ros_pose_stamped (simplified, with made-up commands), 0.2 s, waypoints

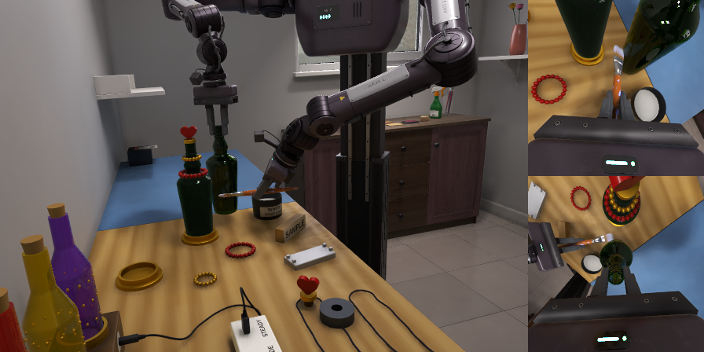R 330 -289 267, 0 0 -100, 18 -98 0, 26. L 342 -167 103, 2 -63 -78, -94 -28 20, 10. Base. Camera 1203 327 429, -84 -47 -27, -47 88 -6
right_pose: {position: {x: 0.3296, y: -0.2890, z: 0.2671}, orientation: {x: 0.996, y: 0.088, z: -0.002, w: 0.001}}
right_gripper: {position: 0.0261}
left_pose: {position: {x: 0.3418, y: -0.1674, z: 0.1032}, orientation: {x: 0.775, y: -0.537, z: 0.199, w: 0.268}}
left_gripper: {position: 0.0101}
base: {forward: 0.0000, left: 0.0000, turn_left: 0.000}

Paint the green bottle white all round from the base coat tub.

right_pose: {position: {x: 0.3302, y: -0.2885, z: 0.2684}, orientation: {x: 0.996, y: 0.088, z: 0.002, w: 0.000}}
right_gripper: {position: 0.0000}
left_pose: {position: {x: 0.3427, y: -0.1669, z: 0.1224}, orientation: {x: 0.773, y: -0.539, z: 0.198, w: 0.270}}
left_gripper: {position: 0.0000}
base: {forward: 0.0000, left: 0.0001, turn_left: 0.000}
